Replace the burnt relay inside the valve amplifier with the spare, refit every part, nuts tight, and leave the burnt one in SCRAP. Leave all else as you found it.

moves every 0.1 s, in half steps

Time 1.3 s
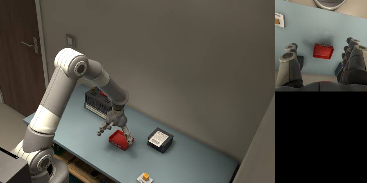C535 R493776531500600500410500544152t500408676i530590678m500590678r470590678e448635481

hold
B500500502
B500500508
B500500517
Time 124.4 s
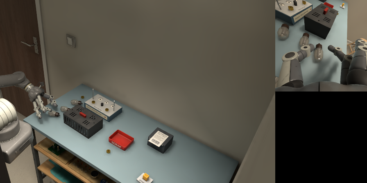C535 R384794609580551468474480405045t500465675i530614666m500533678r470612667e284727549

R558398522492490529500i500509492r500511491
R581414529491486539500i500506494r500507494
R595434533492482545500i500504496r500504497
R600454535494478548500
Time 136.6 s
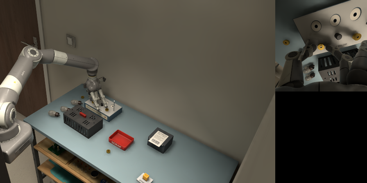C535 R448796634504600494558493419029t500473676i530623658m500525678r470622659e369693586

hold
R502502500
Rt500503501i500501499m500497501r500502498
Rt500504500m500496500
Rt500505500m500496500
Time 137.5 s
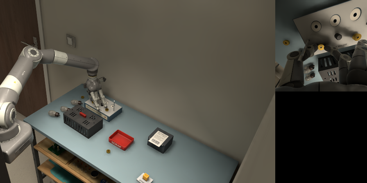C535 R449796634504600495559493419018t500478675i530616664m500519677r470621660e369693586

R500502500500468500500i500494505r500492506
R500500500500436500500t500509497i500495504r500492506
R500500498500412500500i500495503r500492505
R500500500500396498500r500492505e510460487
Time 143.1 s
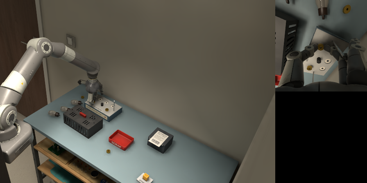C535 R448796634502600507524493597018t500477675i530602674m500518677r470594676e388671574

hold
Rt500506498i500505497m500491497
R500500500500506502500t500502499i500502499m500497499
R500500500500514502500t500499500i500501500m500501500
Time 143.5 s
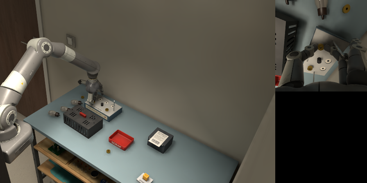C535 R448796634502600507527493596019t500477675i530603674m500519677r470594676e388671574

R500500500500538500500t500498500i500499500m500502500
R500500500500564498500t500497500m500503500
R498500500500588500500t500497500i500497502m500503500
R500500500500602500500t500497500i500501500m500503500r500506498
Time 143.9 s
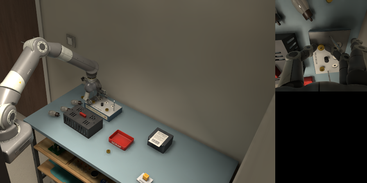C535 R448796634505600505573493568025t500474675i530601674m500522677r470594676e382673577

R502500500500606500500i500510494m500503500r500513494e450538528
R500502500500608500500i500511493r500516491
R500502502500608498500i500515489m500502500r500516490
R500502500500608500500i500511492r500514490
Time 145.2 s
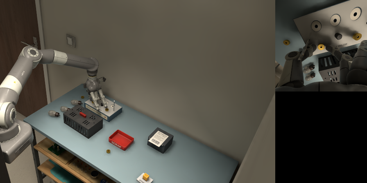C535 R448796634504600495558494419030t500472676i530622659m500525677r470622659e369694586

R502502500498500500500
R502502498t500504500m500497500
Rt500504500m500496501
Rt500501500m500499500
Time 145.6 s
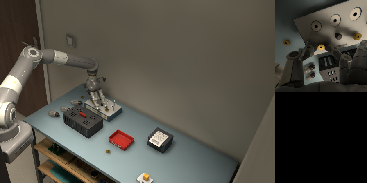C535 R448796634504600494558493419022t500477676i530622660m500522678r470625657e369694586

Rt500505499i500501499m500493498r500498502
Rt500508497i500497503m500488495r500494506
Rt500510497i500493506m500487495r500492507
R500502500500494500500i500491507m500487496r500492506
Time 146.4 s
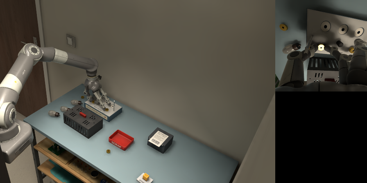C535 R448796634506600497591493460018t500478675i530608670m500520677r470608670e370688584

R500502498500390498500i500494504
R502502500500390500500i500493504r500493504
R502502500500390500500
R502502500500390500500e537464479
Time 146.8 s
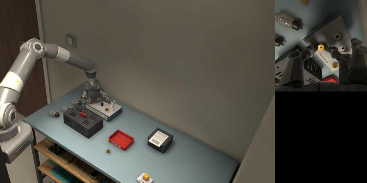C535 R448796634506600503590493542018t500478675i530601674m500519677r470601674e376678580

R502502500500390500500i500498501r500497501
R500502502500392500500
R500502502500406500500i500498501r500497501
R502502502500426500500i500498501r500496502
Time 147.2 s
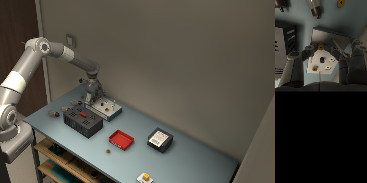C535 R449796634503600507536493593018t500478675i530600675m500519677r470598675e386672575

R500502502500456500500
hold
hold
hold
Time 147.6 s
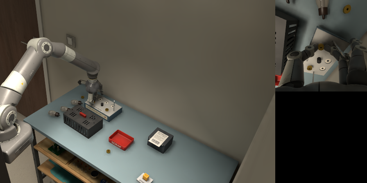C535 R449796634502600507524493597018t500478675i530599675m500519677r470595677e389671573

R500500502500506500500t500505498m500494498
R500500502500514500500t500501500m500499500
R500500502500538502500t500498500m500502500
R498500502500566502500t500497500m500503500e465518520
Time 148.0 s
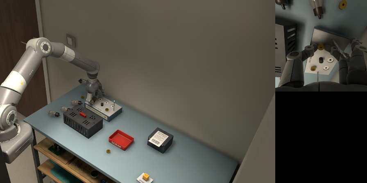C535 R449796634503600506543493590021t500476676i530599675m500520677r470595677e387671574

R500500502500590500500t500496500m500504500
R498502502500602498500m500503500
R500500500500608500500
R500502500500608500500i500503498r500504498
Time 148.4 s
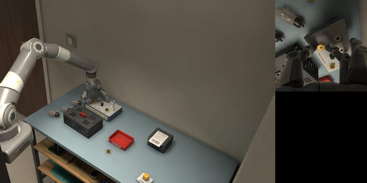C535 R449796634506600502594493533027t500473676i530599675m500524677r470595677e377677579

R500502500500608500500t500499500i500510494m500501500r500511494
R498502500500608500500i500515490r500517491e467548522
R500502500500608500500t500498500i500513492r500515491
R502502502500606500500i500511492m500501500r500512491
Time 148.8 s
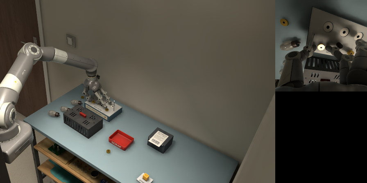C535 R448796634506600497588493452028t500473676i530614666m500524677r470612667e370687584

R502502500500592500500
R500502500500574500500
R500502500498542498500i500502499r500503498
hold
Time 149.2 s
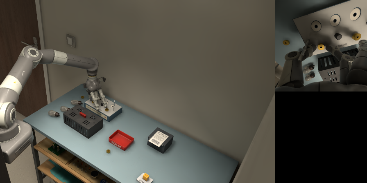C535 R448796634504600494558492419029t500472675i530619662m500525677r470618662e369694586

R500502500500500500500
Rt500499501
Rt500502501i500505495m500497501r500506495
Rt500504501
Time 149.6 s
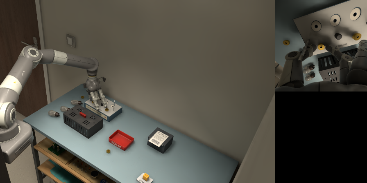C535 R448796634504600494558493419028t500473676i530621660m500524678r470621660e369694586

Rt500504500m500496500
Rt500502499m500498499
Rt500504499i500499502m500493498r500498502
Rt500507497i500495504m500488496r500493506
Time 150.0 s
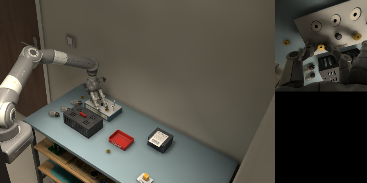C535 R448796634504600494558493419021t500476675i530624658m500521677r470623658e369694586

Rt500509497i500493506m500486495
Ri500492506r500492506
R500500500500494500500t500508498i500492506m500487496r500492506
R500500500500468500500i500492506r500492506
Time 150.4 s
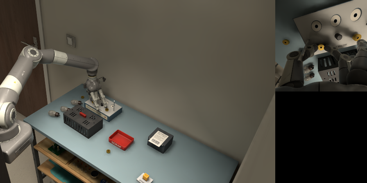C535 R448796634504600495562493422018t500478675i530614665m500519677r470613666e369693586

R500500500500436500500i500492505r500492505e504480497
R500500500500410500500i500492505r500492505
R500500500500396500500i500492505r500492505
R500500500500392500500i500492505r500492505
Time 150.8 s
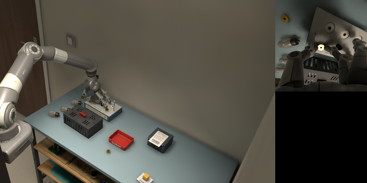C535 R448796634507600499598493481018t500478675i530604672m500519677r470604672e371686584

R500500500500390500500i500492504
R500500500500390500500i500493503r500497501e531460480
R500502500500392500500
R500502502500390500500i500497502r500499500
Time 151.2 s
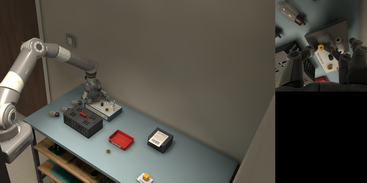C535 R448796634506600504579493560018t500478675i530596675m500519677r470599675e378677579

R500502502500392500500i500498501r500497501
R500502502500406500500r500496502
R498500502500424500500e530486484
R498502502500456502500
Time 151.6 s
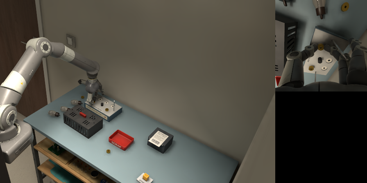C535 R449796634502600507526493596018t500477675i530594676m500519677r470595676e387671574

hold
hold
R498502502500502500500
Rt500506498m500491497
R500500500500506500500t500502499m500497499
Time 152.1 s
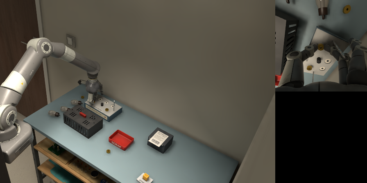C535 R449796634502600507524493597018t500477675i530594676m500519677r470595676e388671574

R500500500500514500500t500499500m500501500
R498500500500540500500t500498500m500502500
R498500500500566500500t500497500m500503500
R500500500500588500500t500497500m500503500
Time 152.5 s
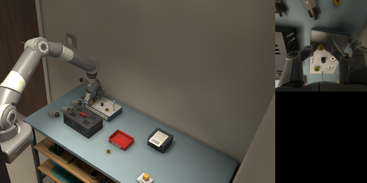C535 R448796634504600506558493581024t500475676i530594676m500521677r470595676e384672575

R500502500500602500500i500507497m500504500r500507497
R500502500500608500500t500498500i500518490r500517491e452538528
R500502500500608500500r500516491
R500502502500608500500i500512492r500512492
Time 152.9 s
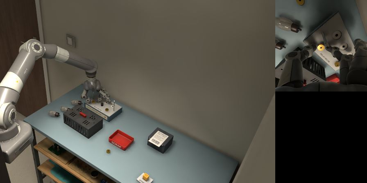C535 R448796634507600501599493513029t500473675i530610668m500525678r470610668e375680581

R500502500500608500500m500501500
R500502502500608500500
R500502502500606500500e480552517
R502502500500592500500i500503498r500503498
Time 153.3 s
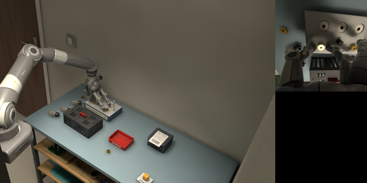C535 R448796634505600496577493437029t500473675i530614665m500525678r470614665e369690585

R500502500500574500500i500504497r500504497
R502502500500542500500
Ri500502499
Rt500499501
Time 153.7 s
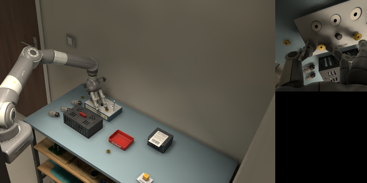C535 R448796634504600495558494419029t500473675i530618662m500525678r470618663e369694586

hold
Rt500503501i500506495m500497501r500507494
Rt500504500m500496500
R500502498498500498500t500505500m500496500
Rt500502499r500501499
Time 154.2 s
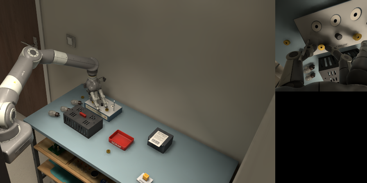C535 R448796634504600495558493419024t500475676i530624658m500523678r470624657e368694586

Rt500505499i500498502m500493498r500497502
Rt500507498i500493506m500488496r500493506
R502502500500494500500t500509497m500486495r500492506
R500502500500468500500i500492506r500492506
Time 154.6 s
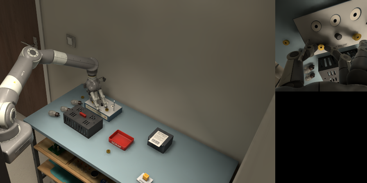C535 R448796634504600495559493420019t500478675i530619662m500520677r470619662e368694586

R500500500500436500500t500509497i500492506m500487495r500492506
R500500500500410500500i500492506r500492505
R500500500500396500500i500492505r500492505
R500500500500392500500i500492505r500492505e518458484
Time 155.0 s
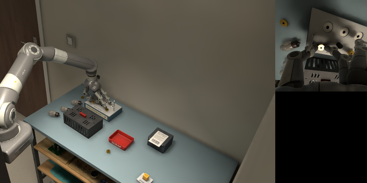C535 R448796634507600498595493470019t500478675i530609669m500520677r470608669e371686583

R500500500500390500500i500493504r500492505
R500500500500390500500i500493504r500492505
R500500500500390500500i500494503r500492504
R500500502500390500500
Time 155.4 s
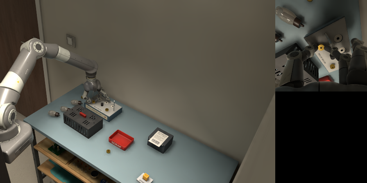C535 R448796634506600504585493552019t500478675i530601674m500520677r470599674e378676579

R500500502500392500500i500496502r500496502e545476480
R500500502500406500500
R498500502500426500500i500496501m500487496r500498501
R498500502500458500500
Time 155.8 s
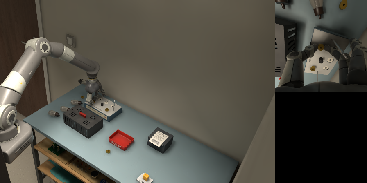C535 R448796634503600507530493595019t500478675i530596676m500520677r470595676e387671574

R498500502500486500500
hold
R498502502
Rt500507498m500491497
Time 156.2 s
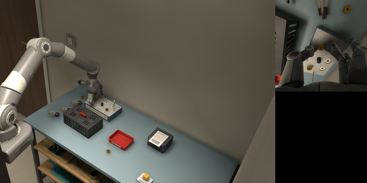C535 R449796634502600507524493597019t500478675i530595676m500519677r470594677e388671574

R500500502500506502500t500502499m500497499
R500500502500514502500t500499500m500501500
R498500502500540500500t500498500m500502500
R498500500500568500500t500497500m500504500
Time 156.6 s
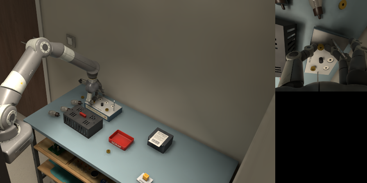C535 R448796634503600506544493590022t500475676i530595676m500521677r470594677e386672575

R498500500500588500500
R502502498500602500500i500507497m500503500r500507497e450532526
R502500500500608500500t500498500i500518490m500502500r500517491
R500500502500608500500i500519489m500502500r500517490
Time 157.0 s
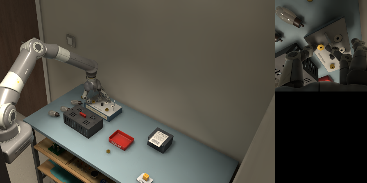C535 R449796634506600502594493533028t500473676i530606670m500524678r470606671e377678580

R500502502500608500500i500516490r500514491
R500502500500608500500i500510493r500513490
R500502500500608500500i500508494r500510492
R500502500500604500500e480550517
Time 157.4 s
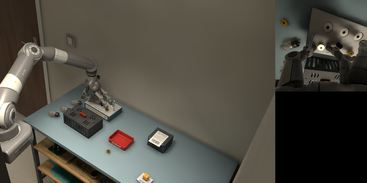C535 R448796634506600497588494452030t500473675i530620660m500526678r470620660e371687584

R500502500498592500500i500504497r500504497
R500502502498574500500i500502498
R502502500500542498500i500501499r500501499
Rt500499501
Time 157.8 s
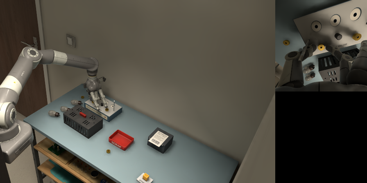C535 R448796634504600494558493419030t500473675i530623658m500526678r470623658e368694586

R500502498500500500500
Rt500498501
Rt500503500i500501499m500497500r500502499
Rt500505500m500496500
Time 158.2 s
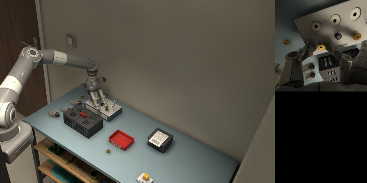C535 R448796634504600495558493419028t500473676i530624658m500524678r470624657e368694586

Ri500501499
Rt500504500m500496500
R502502498t500502499i500499501m500497499r500498501
Rt500504498i500494505m500492497r500495504
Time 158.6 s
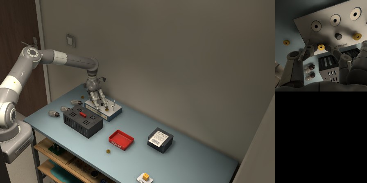C535 R448796634504600494558493419021t500477676i530624658m500522678r470623658e368694586

Rt500508497i500493506m500487495r500493506
Ri500492506r500492506
R500500500500494500500t500508497i500492506m500488496r500492506
R500500500500468500500i500492506r500492506
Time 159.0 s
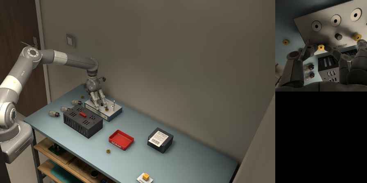C535 R448796634504600495562493422019t500478675i530614665m500520677r470614665e368694586

R500500500500436500500i500492505r500492505
R500500500500410500500t500508498i500492505m500488496r500492505
R500500500500396500500i500492505r500492505
R500500500500392500500i500492505r500492505e516460486
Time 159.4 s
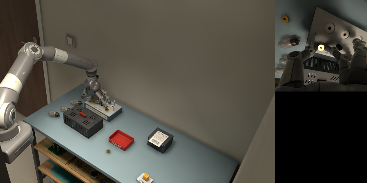C535 R448796634507600499598493480019t500478675i530604672m500520677r470604671e371686583

R500500500500390500500i500492504r500492504
R500500500500390500500i500494503r500493503
R502500498500390500500i500495502m500488496r500495502
R502500498500390500500
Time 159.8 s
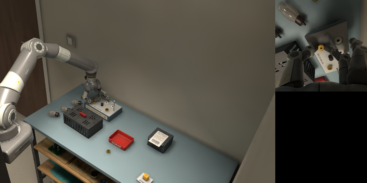C535 R448796634505600504579493561017t500478675i530597675m500519677r470596675e378677579

R502500500500394500500
R502500500500406500500
R502500500500424500500e532488484
R502500500500458500500
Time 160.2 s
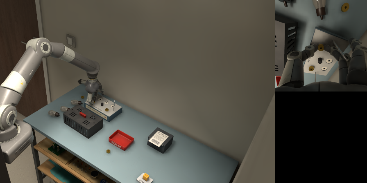C535 R448796634502600506527493596017t500478675i530596676m500519677r470596676e387672574

R502500500500486500500
hold
hold
R502500502500506500500t500507498i500499500m500492498r500499501
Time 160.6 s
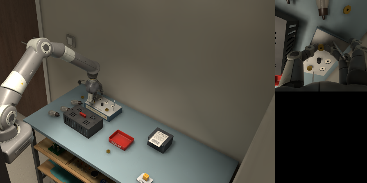C535 R448796634502600507524493597017t500478675i530595676m500519677r470596676e388671574

R502500502500516500500t500502499m500497499r500499500
R502500502500540500500t500499500i500501500m500501500r500500499
R500500500500566500500t500498500i500501500m500502500r500501500
R500500500500590500500t500497500m500503500r500501500
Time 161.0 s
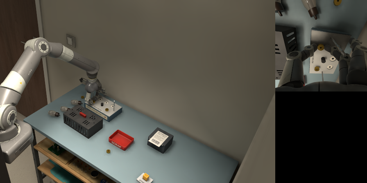C535 R448796634504600505558493581022t500475676i530596676m500521677r470596675e384673575

R500502500500604500500m500503500e450530526
R500500502500608500500
R498500502500608500500t500498500i500503498m500501500r500503498
R498502502500608498500i500512494m500501500r500512494
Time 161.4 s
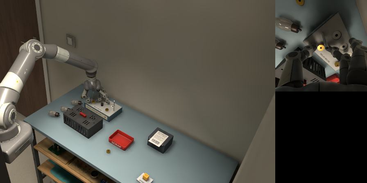C535 R448796634507600501599493513027t500473676i530597675m500523677r470598675e375680581

R500502500500608498500i500517491m500502500r500519489
R500502502500608500500t500499500i500516490r500518489e473550519
R500502500500604500500t500499500i500511492r500511492
R502502500500592500500i500509493r500507495
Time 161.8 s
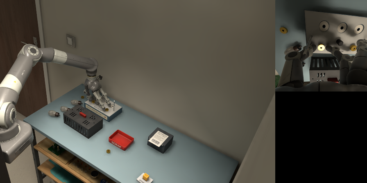C535 R448796634505600496578493437029t500473675i530616664m500525677r470617663e369690585

R502502498500574500500m500501501r500504496
R502502500500542500500i500504497r500503497
Ri500502498r500502498
Rt500498501
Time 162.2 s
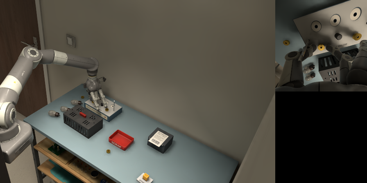C535 R448796634504600494558493419030t500473675i530621660m500526678r470621660e369694586

hold
Rt500502501i500504497m500495500r500503498
R500502498500500500500t500504501
Rt500505500m500495500
Rt500506500m500495500
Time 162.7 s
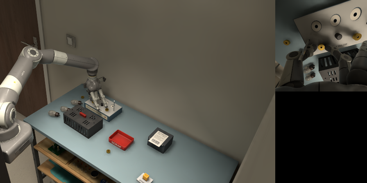C535 R448796634504600495558494419023t500475676i530625657m500522678r470625657e369694586

Rt500503500m500499500
Rt500503499i500499501m500495498r500499501
Rt500506497i500496504m500489495r500496503
Rt500510496i500492507m500483493r500492507
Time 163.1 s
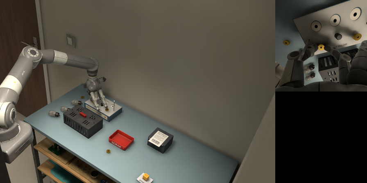C535 R448796634504600495558493419018t500478675i530623659m500519677r470622660e369694586

R500502500498494500500t500510496i500491507r500493506
R500500500500470500500i500492507m500484494r500492506
R500500500500440500500i500492506r500491506e497480494
R500500500500416500500i500492505r500493505
